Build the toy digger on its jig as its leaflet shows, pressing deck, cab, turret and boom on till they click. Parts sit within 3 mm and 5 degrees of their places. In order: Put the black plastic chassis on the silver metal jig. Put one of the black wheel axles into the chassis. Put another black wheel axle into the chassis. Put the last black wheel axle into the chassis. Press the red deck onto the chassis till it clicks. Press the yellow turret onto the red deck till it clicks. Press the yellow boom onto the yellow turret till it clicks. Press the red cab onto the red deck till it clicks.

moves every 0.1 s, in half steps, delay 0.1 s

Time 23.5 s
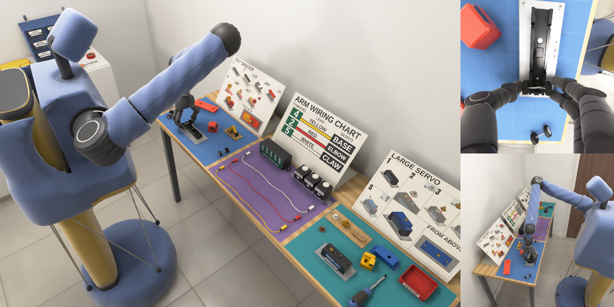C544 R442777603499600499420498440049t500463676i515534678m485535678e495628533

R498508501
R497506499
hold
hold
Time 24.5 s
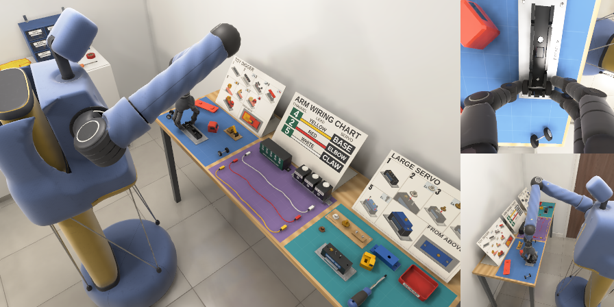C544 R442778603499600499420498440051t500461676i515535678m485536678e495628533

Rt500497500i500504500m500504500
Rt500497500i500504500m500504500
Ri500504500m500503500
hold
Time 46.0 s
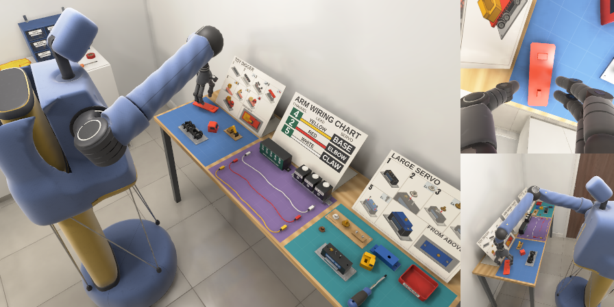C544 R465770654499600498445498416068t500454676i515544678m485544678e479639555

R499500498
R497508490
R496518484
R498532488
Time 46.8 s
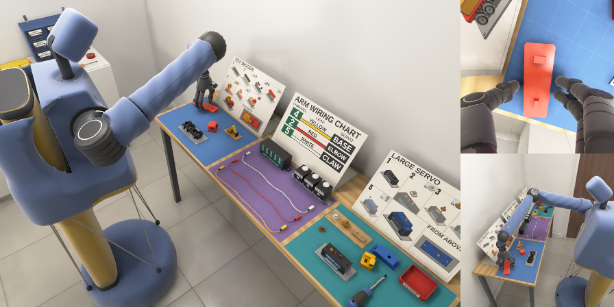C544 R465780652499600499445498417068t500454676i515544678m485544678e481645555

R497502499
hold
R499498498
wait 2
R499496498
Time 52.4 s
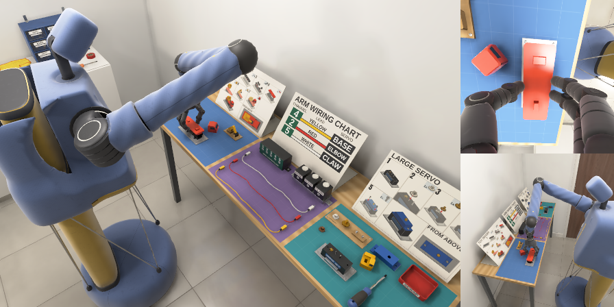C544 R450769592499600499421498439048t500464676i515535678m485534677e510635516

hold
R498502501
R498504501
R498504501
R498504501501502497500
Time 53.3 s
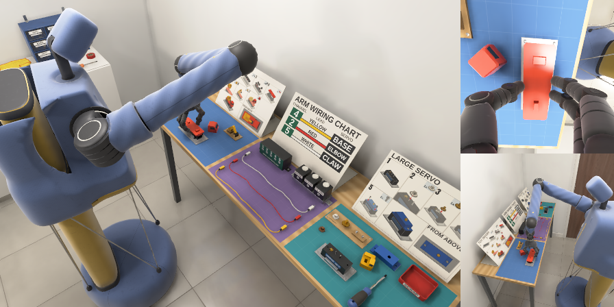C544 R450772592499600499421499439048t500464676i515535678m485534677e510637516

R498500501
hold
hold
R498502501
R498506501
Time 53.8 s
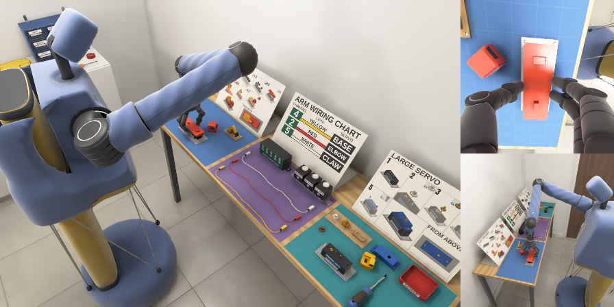C544 R450773592499600499421499439048t500464676i515535677m485534677e510637517

R498508501
R497512499
R497516499
R498518501
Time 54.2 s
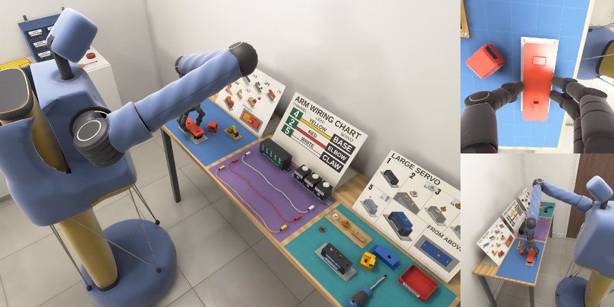C544 R450773592499600500421499439048t500464676i515534677m485534677e510638517

R498518501
hold
hold
R497506499t500514497i500489498m500489498
R497498499t500499500i500499500m500499500e499492498
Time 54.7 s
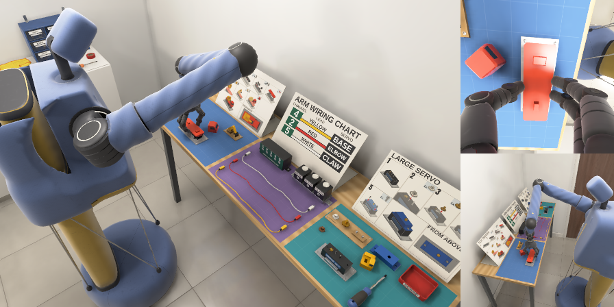C544 R450773592499600499421499439048t500464676i515535677m485535677e510638517

R497498499t500499500i500501500m500501500e496494502
R497498499t500498500i500502500m500502500
Rt500497500i500503500m500503500
Rt500497500i500503500m500503500
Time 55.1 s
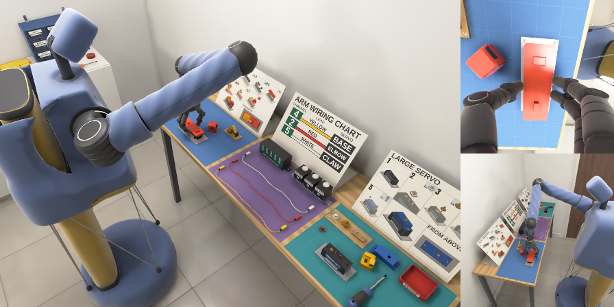C544 R450773592499600499421499439054t500461676i515538677m485537677e510637517

hold
R498494501t500498500i500502500m500502500
R500474500
R505454493500502500500t500498501m500502501
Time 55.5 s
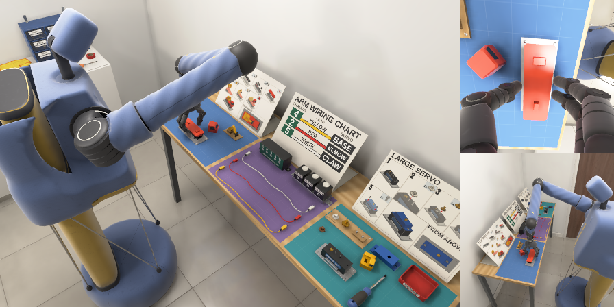C544 R451771592499600499421499439059t500459676i515540677m485540677e510636516

R523448472500508500500i500501501
R545454449500510500500
R566466428500512500500e534478402
R580480416498514501500e538486389
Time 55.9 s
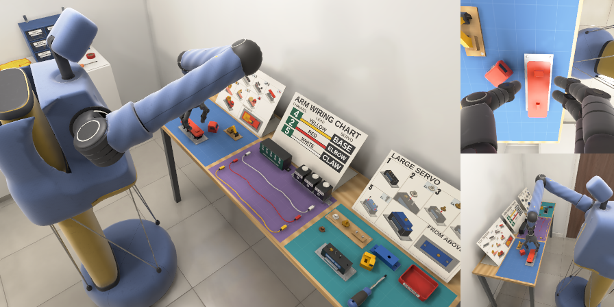C544 R460761581499600500417499445062t500457677i515541678m485542678e515629500

R586492411497516499500e540498381
R587498408497516499500e535504379
R584498407499516498500e528504378
R582498408499516498500e521506379
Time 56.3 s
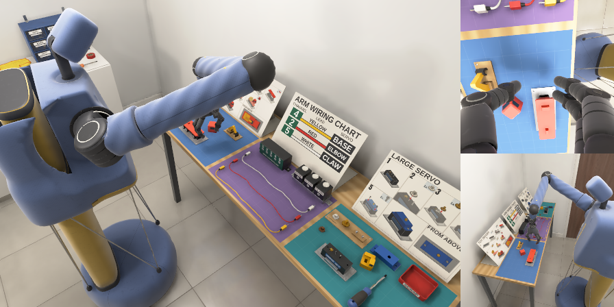C544 R479761561499600500411499455062t500457677i515541678m485542678e522629473

R585498409497518499500e518510377
R585500409498518501500e512512378
R585500409499518498500e505512379
R585498409499518498500e499514385
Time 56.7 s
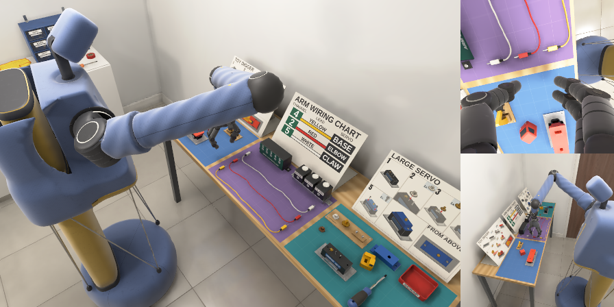C544 R498761541499600500405499467062t500457677i515541678m485542678e525631446

R587498408497520499500e495516385
R585498409497520499500e490516389
R587500408499520498500e486518394
R587498408499518498500e483518396
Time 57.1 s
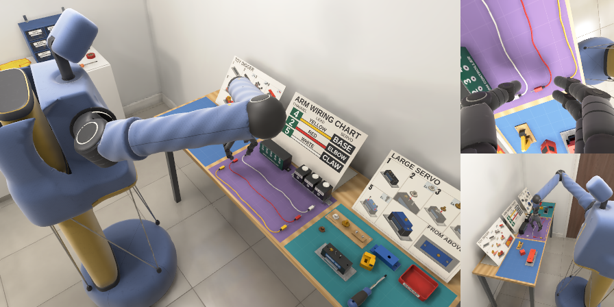C544 R518761521498600500402498482062t500457677i515541678m485542678e522634421

R585498409499518498500e480520404
R585498409497520499500e480522416
R586496411497520499500e479522423
R587498408498520496500e477522428
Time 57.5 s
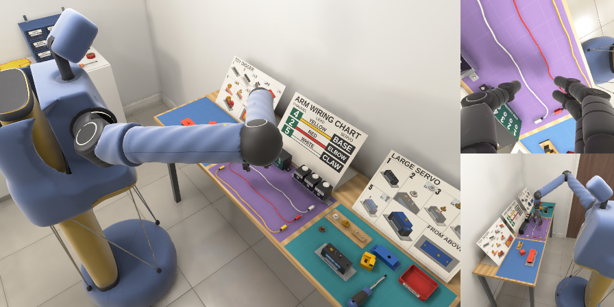C544 R537761500497600500400497496062t500457677i515541678m485542678e517638401

R585498409498520496500e477520433
R585498409499520498500e478522439
R586496411499520498500e481522447
R585498409497520499500e484516461
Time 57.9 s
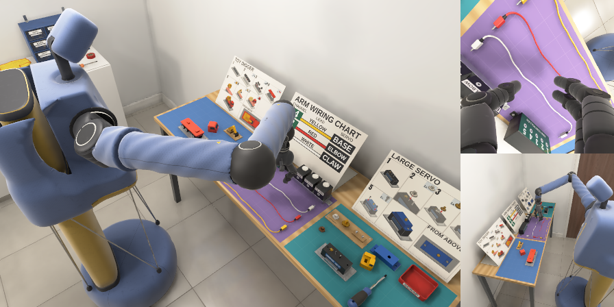C544 R556762480498600501401497511062t500457677i515541678m485542678e512642387

R587498408496520497500e486518466
R588496410498518496500e489518472
R588496410498518496500e491512480
R588496410498520496500e495512487
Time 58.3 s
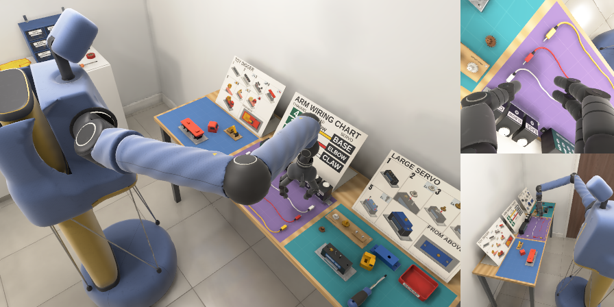C544 R575762460497600501403497525062t500457677i515541678m485542678e509645380

R588496410499520498500e499512494
R587496408499518498500
R588496410496516497500
R588496410496516497500
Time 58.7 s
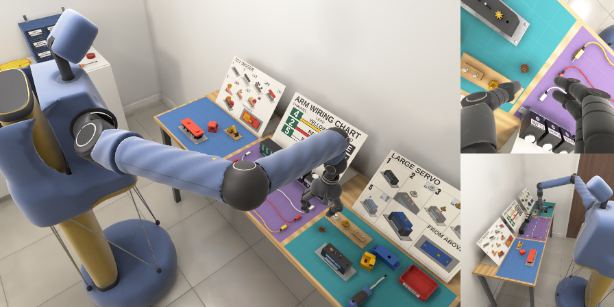C544 R594762439497600501408497538062t500457677i515541678m485542678e509648379

R589496409498518496500e521508530
R586498411498518496500e525508539
R587496412498516496500e531514549
R583500414498514496500e540522562
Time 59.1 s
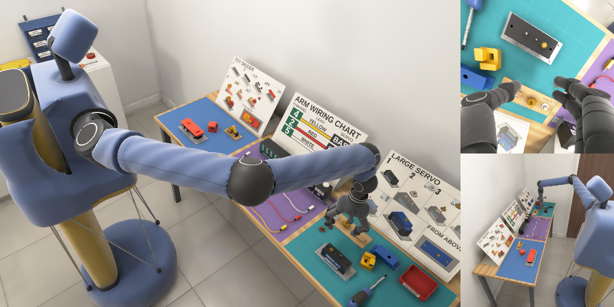C544 R613763419497600502413497550062t500457677i515541678m485542678e513649386

R576502423498512496500e541538564
R563508436498510496500e541550564
R544518456496508497500e533548557
R528520476496506497500e529544550
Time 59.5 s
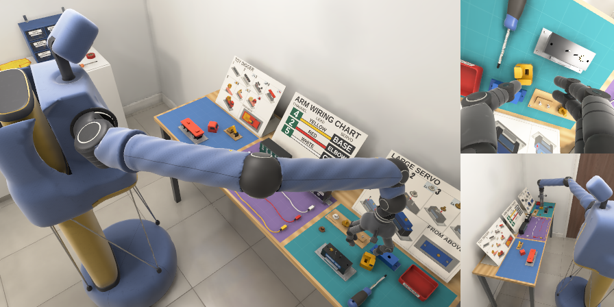C544 R627765404497600502418497557062t500457677i515541678m485541678e520656397

R511510492e515528528
hold
hold
hold
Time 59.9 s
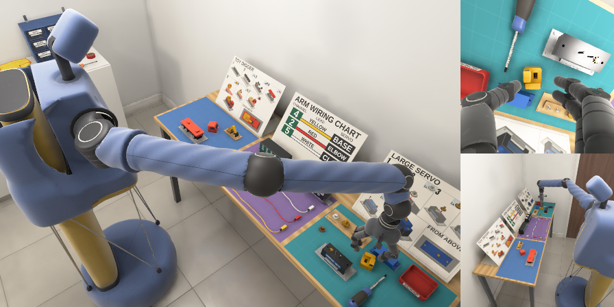C544 R629767403498600501418498558062t500457677i515541678m485541678e521658398

R496498502
R496498502500500500500
R500504496500496500500t500502500i500498500m500498500
R507512487502492499500t500507499i500494499m500494499
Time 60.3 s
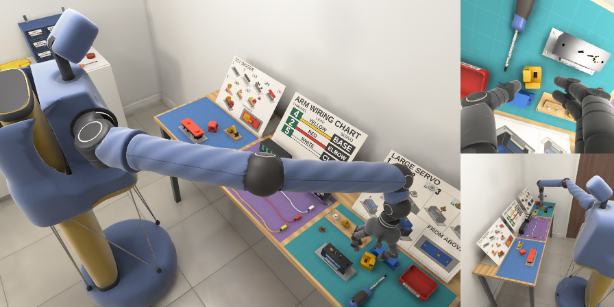C544 R630768402498600501418498557061t500458677i515541678m485541678e522659399

R509528486502492499500t500503499i500497499m500497499
R502542492500496500500t500499500i500501500m500500499
R496546497i500502500m500502500
R496538500
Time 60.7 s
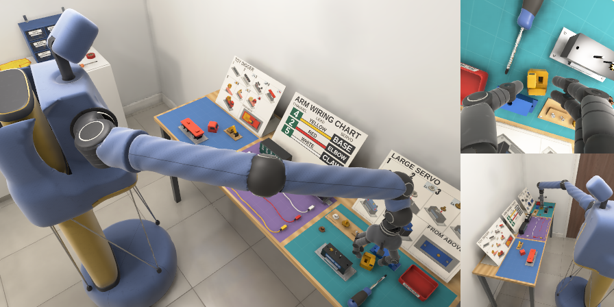C544 R631777400498600501416497553057t500460676i515539678m485539677e524665402

R496522500i500501500
hold
hold
hold
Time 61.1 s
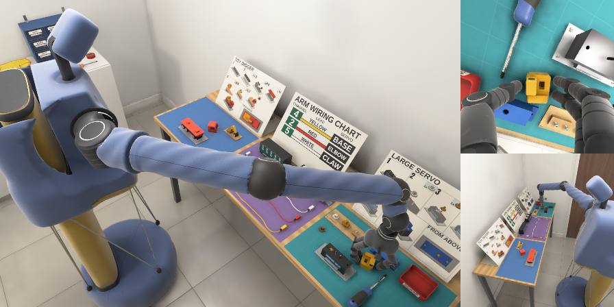C544 R631780400498600501416498554058t500459676i515539678m485539678e524667402

hold
R496498500
Rt500504500i500496500m500497500
Rt500505500m500496500
Rt500505500i500496500
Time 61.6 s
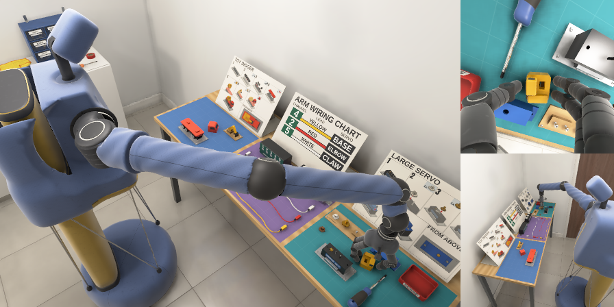C544 R631780400498600501416498554055t500461677i515538678m485538678e524667402

Rt500505500i500496500m500496500
Rt500505500i500496500m500496500
Rt500505500i500496500m500496500
Rt500505500i500496500m500496500
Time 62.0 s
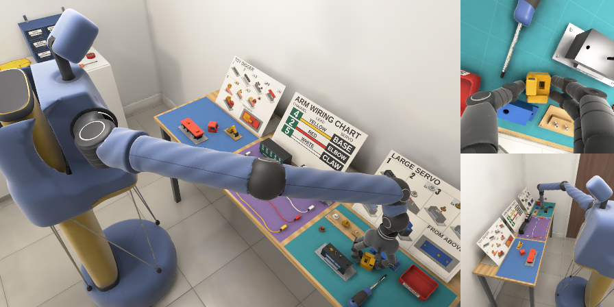C544 R631780400498600501416498554044t500467677i515533678m485533678e524667402

Rt500501500i500496500m500496500
Rt500505499m500497500
Rt500514496i500490498m500491498
Rt500524491i500484495m500484495
Rt500525490i500482494m500482494
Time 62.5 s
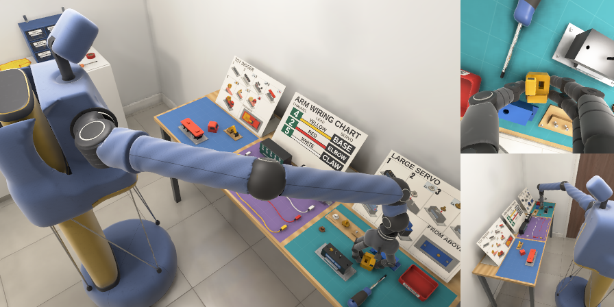C544 R631780400498600501416498554039t500470676i515531678m485532678e524667402

Rt500525491i500480494m500480494
hold
hold
R495472503500498500500
R491448505500496500500
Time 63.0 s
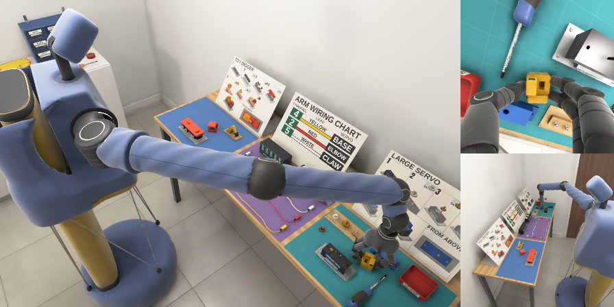C544 R631779400498600501415498553038t500471676i515531678m485531678e524666402

R480428518500494500500
R466422530500492500500
R447430553500490500500
R427446571500488500500
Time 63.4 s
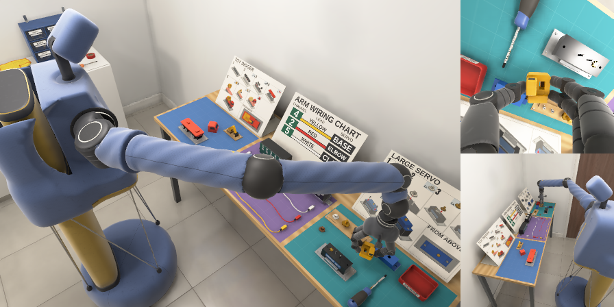C544 R625764407499600501412499548038t500471676i515531678m485531678e518655392

R418468585501488502500
R412486590499488503500
R411496596499486503500
R410498594502484504500e487496480
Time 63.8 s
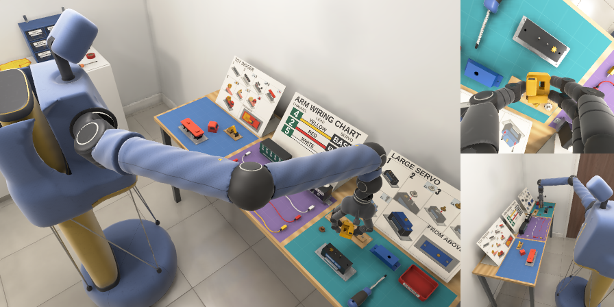C544 R607760426499600500408500539038t500471676i515531678m485531678e511652380

R412496593502484504500e492494489
R409498592502486504500e498500496
R410498594502486504500
R412500593502484504500e504500507
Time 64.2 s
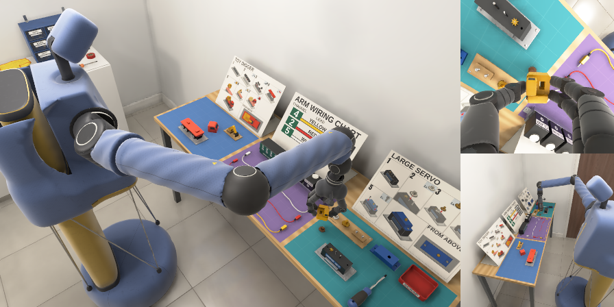C544 R589760446499600500404499529038t500471676i515531678m485531678e509650377

R411500596501482502500e507494512
R410498594501484502500e510494519
R410498594502484504500e513494525
R412500593502484504500e516494530
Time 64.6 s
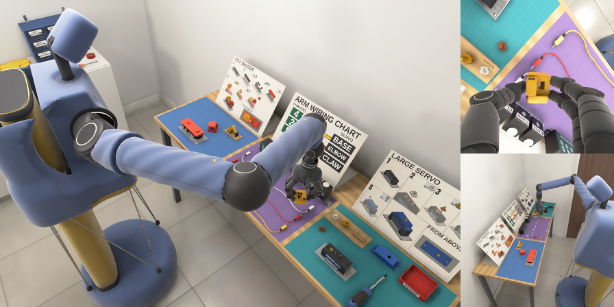C544 R570760466499600500401499517038t500471676i515531678m485531678e510648380

R412500595501484502500e520494537
R411498596501482502500e522494541
R412500593502482504500e523490547
R412498593502484504500e524490553
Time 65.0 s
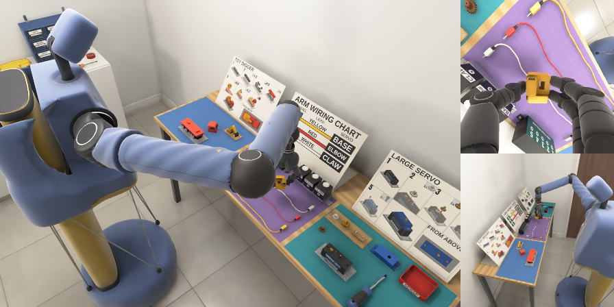C544 R552760486499600500400499504038t500471676i515531678m485531678e514645390

R410500594501484502500e526490561
R410500594501482502500e526488570
R411498596502482504500e526488574
R412500593502484504500e525492575
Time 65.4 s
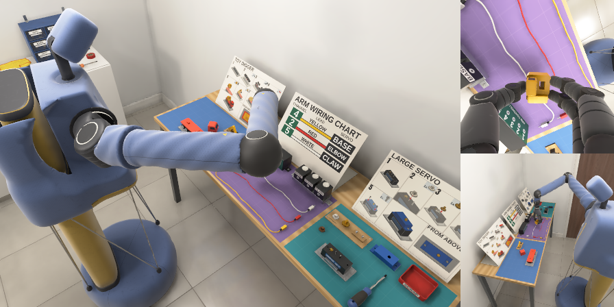C544 R533760506499600499400499491038t500471676i515531678m485531678e520641405

R410500594501482502500e525492584
R410498594501482502500e522492592
R411498596501484502500e521492598
R410498594501484502500e516492602
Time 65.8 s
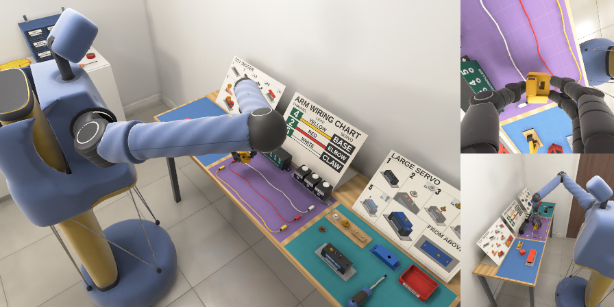C544 R514760526499600499402498479038t500471676i515531678m485531678e525638426

R412498593501484502500e513494604
R412498593501484502500e509496606
R412500593501484502500e505500611
R412498593501484502500e499498612
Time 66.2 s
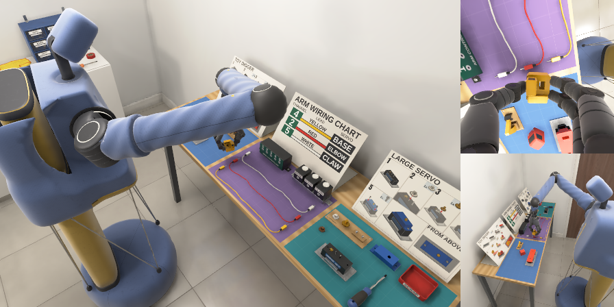C544 R496760546498600499406498467038t500471676i515531678m485531678e526635451

R413498592501484502500e493498613
R414496589503484501500e487500611
R412498590503484501500e482502614
R411498591501486502500e477504617
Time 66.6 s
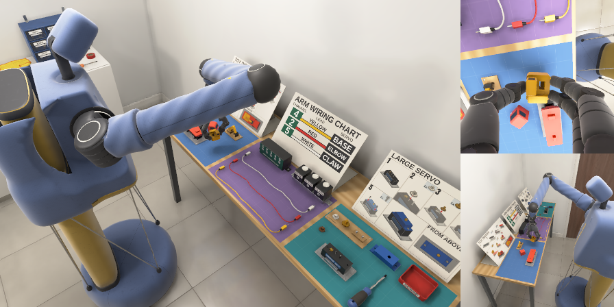C544 R477760566498600499410498456038t500471676i515531678m485531678e523634478

R412498590500486500500e474506612
R413498592502486499500e467506611
R413500592503488501500e461506609
R416500588501488502500
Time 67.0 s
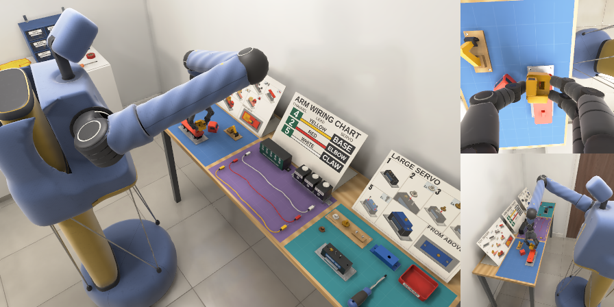C544 R458761586498600498415498447038t500471676i515531678m485531678e515634504

R425506577500488500500
R435512565502490499500
R454518545503494501500
R471520527
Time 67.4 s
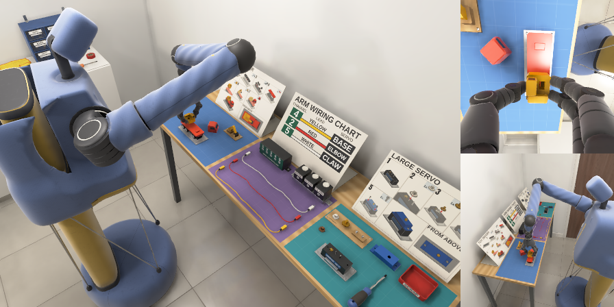C544 R445763600498600498419498442038t500471676i515531678m485531678e507637522

R488514511
hold
hold
hold
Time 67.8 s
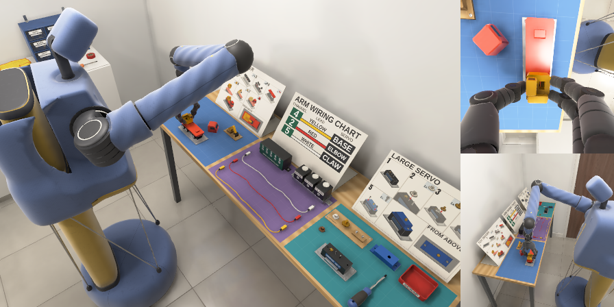C544 R444765601498600499419497441038t500471676i515531678m485531678e506639523

hold
Rt500523492i500479494m500480494
R499500498
R499502498
R497506499
R498506501
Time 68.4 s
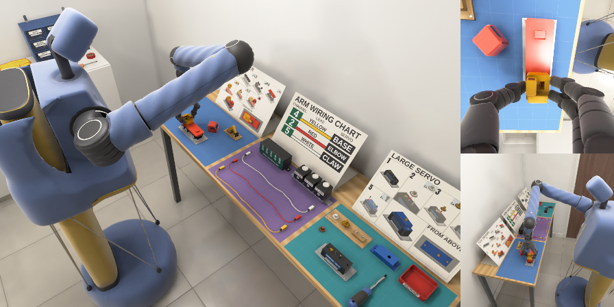C544 R444766601498600499419498441038t500471676i515531678m485531678e507640523

R498506501
R498506501e496500505
R496506500e497500504
Re502504499
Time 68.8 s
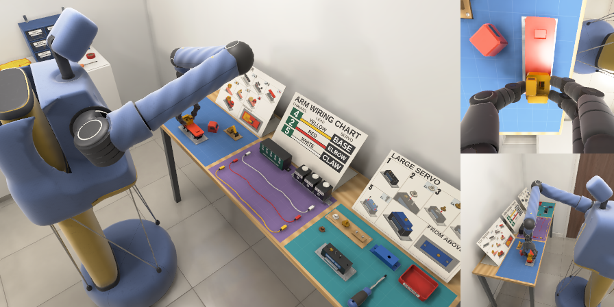C544 R444768601498600499419498441038t500471676i515531678m485531678e506640524

R498500501
hold
hold
R498502501
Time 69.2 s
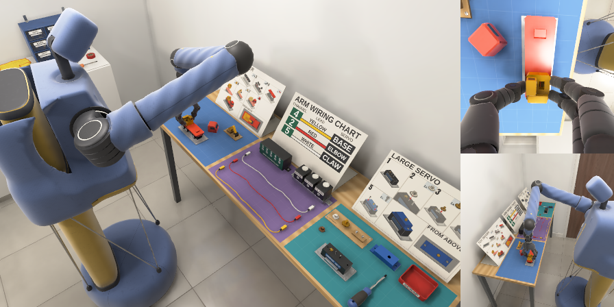C544 R444768601498600499419498441038t500471676i515531678m485531678e506640524

R498506501
R498508501
R498510501
R498512501
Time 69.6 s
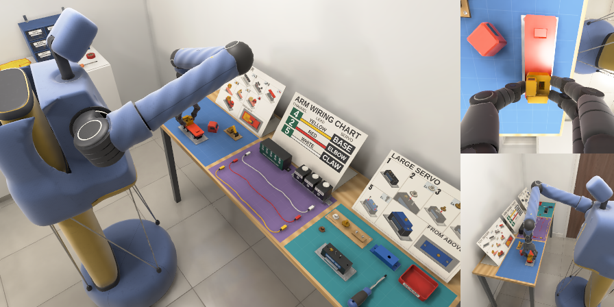C544 R444769601498600499419497441038t500471676i515531678m485531677e507641524

R497516499
hold
R498514501t500525491i500481495m500481495
hold
hold
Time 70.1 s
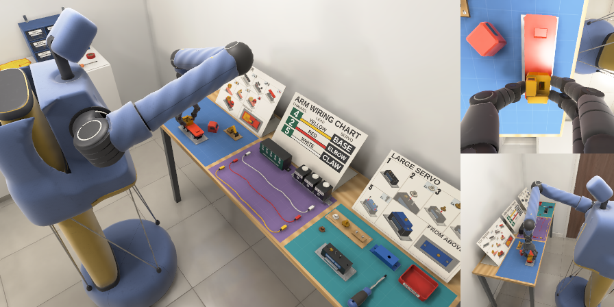C544 R444769601498600499419497441038t500471676i515531677m485531677e507641524

R497504499t500513496i500490498m500490498
R497494499t500499500i500499500m500499500
R497494499t500498500i500501500m500501500
Rt500498500i500502500m500502500
Rt500497500i500503500m500503500
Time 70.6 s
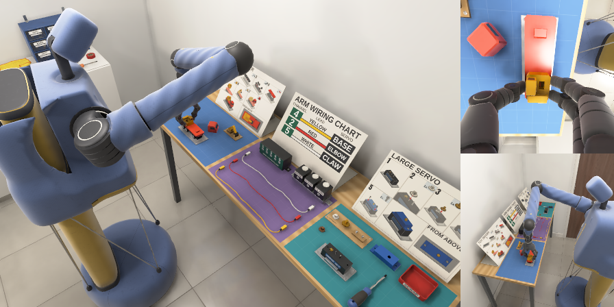C544 R444769601498600499419497441042t500468676i515533678m485533678e507641524

Ri500503500m500503500
Rt500498500
R498494501t500497500m500501500
R498478501t500497500
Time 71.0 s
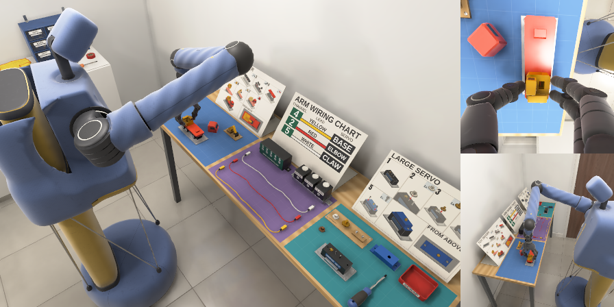C544 R444768601498600499419498441048t500466676i515536678m485536678e507640524

R503460501
R519446497500498500500
R539444493500496500500t500499500
R566460487500496500500e521472446
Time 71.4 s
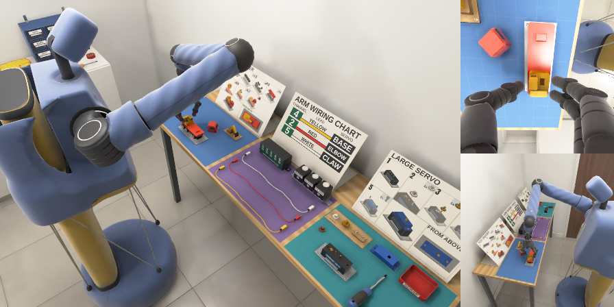C544 R447760600498600499420498441050t500463676i515536678m485536678e508634518

R587478485503496501500e526484438
R598496484503496501500
R600506483501494502500
R599512481501494502500
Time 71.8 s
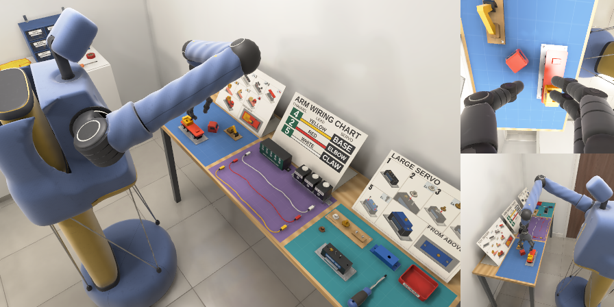C544 R466756597497600501422498438051t500462676i515536678m485536678e514632504

R598514484502496499500
R595514483502496499500e519508456
R593514484502496499500
R587512485502496499500
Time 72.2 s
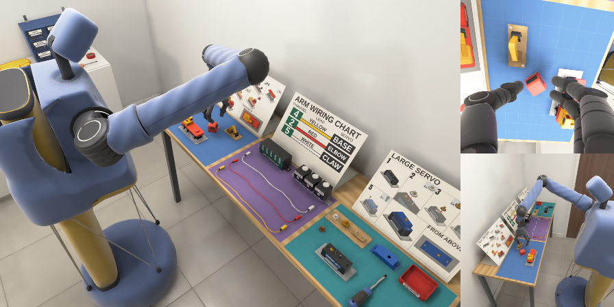C544 R488760593496600501424498435051t500462676i515536678m485536678e519634493

R574510485
R558508489502498499500
R540506494
R519502497
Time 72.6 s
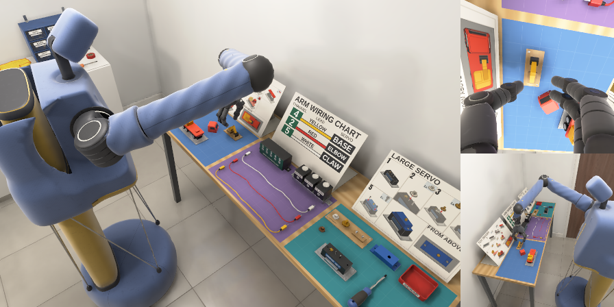C544 R504762590495600502426498433051t500462676i515536678m485536678e522636488

hold
hold
hold
R500510500500508500500t500508500i500492500m500492500
